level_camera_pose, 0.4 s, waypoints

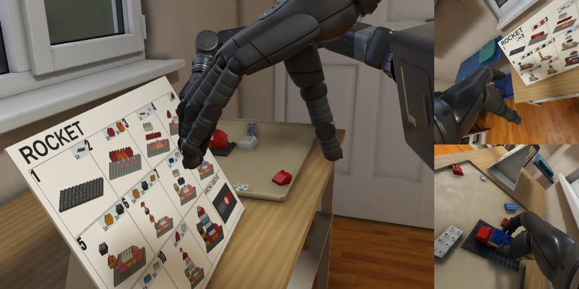R -47 330 1144, 2 100 -1, -33 0 -94, 25, tips 15 24 124, 24 64 125, 6 65 124, -10 43 56, -22 42 51. L 37 128 363, 0 100 0, 100 0 -10, 96, tips 15 12 123, 21 -106 124, 4 -106 125, -13 -107 122, -28 -104 102. Base. Camera 406, -1 32 95, 100 3 0
R488583536502600499467500406025t500500500i500500500m500500500r500500500l500500500 L509532341500600500600500490096t500500500i500500500m500500500r500500500l500500500 B500500500

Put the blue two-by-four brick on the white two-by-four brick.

R488582537502600499467500406026t500499500i500501500m500501500r500499500
